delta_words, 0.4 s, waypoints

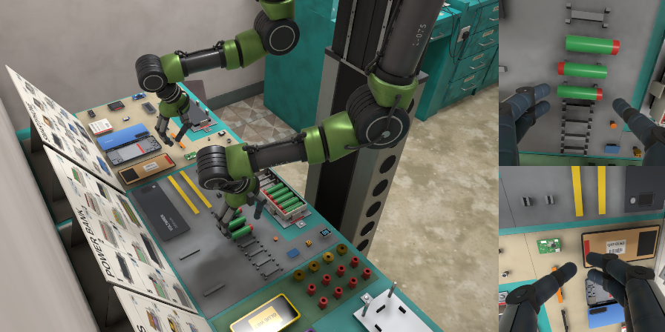R -215 778 985, -12 99 -7, -81 -14 -56, 11, tips 0 -15 145, 12 14 146, -12 14 147. L -6 816 694, 0 100 1, 83 0 56, 75, tips 0 47 145, 12 -46 147, -12 -46 147. Base. Camera 1670, 1 67 74, 100 -2 0

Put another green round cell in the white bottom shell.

R right 0 close 1t500500500i500500500m500499500 L left 1 down 26 near 2 cw 1 open 1t500500500i500500500m500500500 B500500500
